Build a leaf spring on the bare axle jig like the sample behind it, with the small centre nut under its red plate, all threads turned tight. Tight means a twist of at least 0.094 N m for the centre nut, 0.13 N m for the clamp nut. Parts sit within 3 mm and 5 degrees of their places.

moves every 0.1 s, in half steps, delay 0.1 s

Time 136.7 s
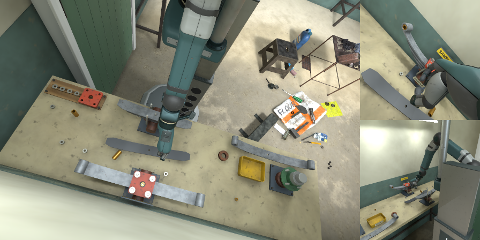C565 R523682289499600501486500401012t517527606i518566607m507543574e531549360

R519588432
R517590438498498498500
R515586442
R511568456498498500500
R507544472
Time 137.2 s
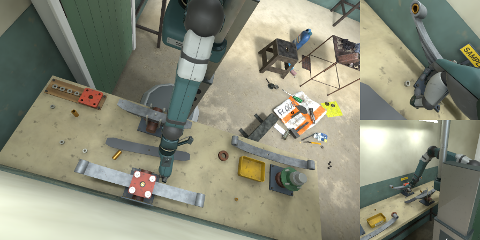C565 R528704272500600501488501401015t517526606i517568608m507543575e533574349

R504522488
R502508496498500500500
hold
hold
hold
R504512500
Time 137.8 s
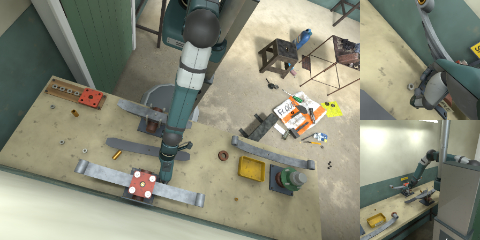C565 R529708269500600500489500401015t517526606i517568608m507543575e533582347

R508526500500498500500
R510534500
R508532500t500505500i500495499
R504526500
R502522500t501504500i501495500
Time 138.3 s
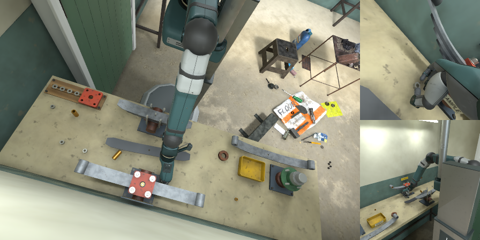C565 R530715269500600501490501401011t517528606i517565608m507543575e534588346

R500514500i501495500
Rt500501500i500495500
Rt500502500i500495500
Rt500499499i500500499m500500499
Rt500502498i500498498m500500497
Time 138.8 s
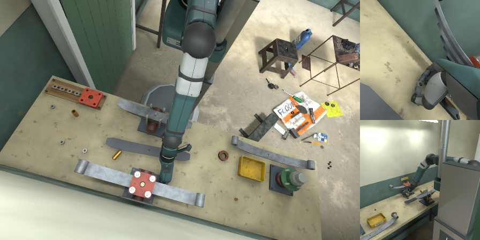C565 R530717269500600500490500401006t517531607i518560608m507543575e534591346

Rt500503498
R500498500t501504499i501496499m500500497
R500490500m500500497
R500482504t500503499m500500497
R500466524m500500497
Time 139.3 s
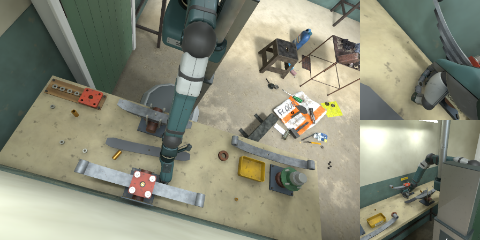C565 R530716269500600500490500401005t518532606i519560608m507543570e534590346

R495456548502498502500m500500497
R475448572502496506500
R452454589502498510500i500495498m500500497
R419474579500506508500
R395500556498516506500
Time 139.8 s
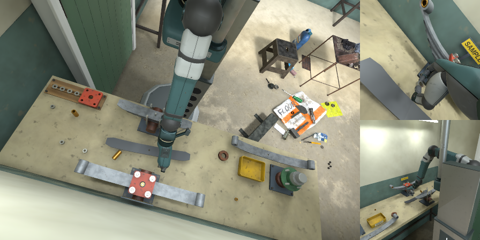C565 R524705285495600501491500400005t518532606i518560608m507543566e531574349

R382524528498526500500m500501498
R384540510498530494500
R408540500500528492500
R434534497500522492500
R464524499500512496500
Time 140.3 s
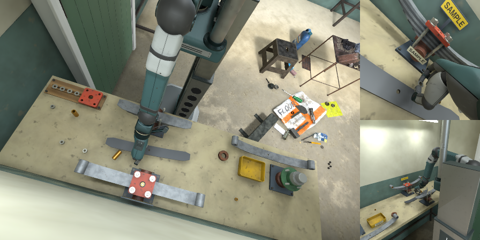C565 R498712289499600500469500405005t518532606i518560608m507544563e516578352

R482518500
R494510500500502500500
hold
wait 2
Rt500501499i501497499
Rt500500499i500499500
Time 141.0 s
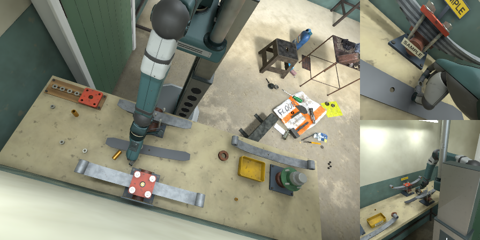C565 R495716289500600500465500406005t518532606i518560608m507544563e513583352

Rt500498500i500502500
Rt500495501i499504499
Rt499492500i499509499m500499503
Rt499494500m500500506
Ri499504500m500500506
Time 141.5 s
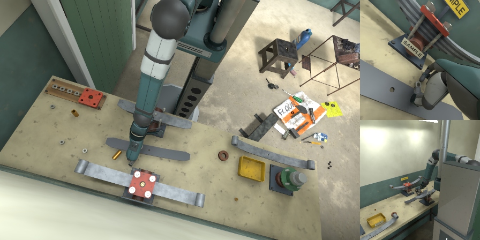C565 R495716289500600500465500406013t518527607i517565608m507544564e513583352

Rm500500506
Rt500501500m499500505
hold
R500494500m500500502
R502482500
